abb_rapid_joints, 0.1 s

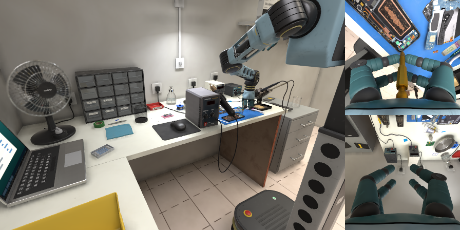R joints 53 52 -33 132 56 -106 -36, 476 -218 1172, 57 0 -82, 0 100 0, 30, tips 18 -23 131, 19 23 131, -19 23 131, -19 -23 131. L joints 57 4 -98 73 -120 72 36, 397 -43 798, 0 0 -100, 76 -65 0, 5, tips 19 10 109, 19 -11 109, -19 -6 108, -19 6 108. Torso joints 788. Base. Camera -335 847 1214, 83 -41 -39, -45 -89 -2
T_ROB_R: MoveAbsJ [52.8,52.1,-32.9,132.0,56.4,-106.2,-36.0], vmax, fine, tool0;
T_ROB_R: g_MoveTo 29.8;
T_ROB_R: Set_thumb [18.2,-23.2,131.0];
T_ROB_R: Set_index [18.6,22.8,130.9];
T_ROB_R: Set_middle [-18.6,23.0,131.3];
T_ROB_R: Set_ring [-18.6,-23.0,131.1];
T_ROB_L: MoveAbsJ [57.5,4.2,-97.9,73.0,-119.6,72.1,35.6], vmax, fine, tool0;
T_ROB_L: g_MoveTo 5.0;
T_ROB_L: Set_thumb [18.5,10.2,109.2];
T_ROB_L: Set_index [18.6,-10.9,109.1];
T_ROB_L: Set_middle [-18.6,-6.0,107.7];
T_ROB_L: Set_ring [-18.6,6.0,107.8];
Set_torso [787.9];
Set_base [0.0,0.0,0.0];

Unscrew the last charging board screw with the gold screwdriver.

T_ROB_R: g_MoveTo 29.9;
T_ROB_R: Set_index [18.6,22.9,130.8];
T_ROB_R: Set_middle [-18.6,23.9,131.3];
T_ROB_R: Set_ring [-18.6,-23.5,131.2];
T_ROB_L: MoveAbsJ [61.3,6.5,-102.7,75.9,-115.7,69.1,-0.8], vmax, fine, tool0;
T_ROB_L: g_MoveTo 0.0;
T_ROB_L: Set_thumb [18.5,7.1,107.1];
T_ROB_L: Set_index [18.6,-5.8,105.1];
T_ROB_L: Set_middle [-18.6,-2.8,105.5];
T_ROB_L: Set_ring [-18.6,2.8,105.6];
Set_base [-0.1,0.0,0.0];
